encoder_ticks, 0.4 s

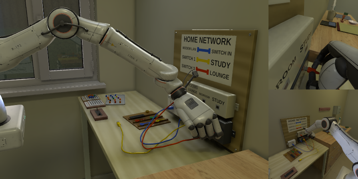R joints 15 55 68 -68 45 116, 838 -320 67, 44 -3 -90, -7 -100 0, 2, tips 25 49 155, 26 80 157, 9 64 89, -14 61 79, -31 60 71. Torso joints 529. Base. Camera 262 -917 462, 38 89 -26, 92 -40 0
2222,2678,2822,1272,2555,3373,2,25,49,155,26,80,157,9,64,89,-14,61,79,-31,60,71,529,0,0,2048

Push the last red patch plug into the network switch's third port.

2215,2703,2775,1285,2593,3351,0,27,63,148,29,67,149,9,64,89,-14,62,78,-32,60,71,529,0,0,2048
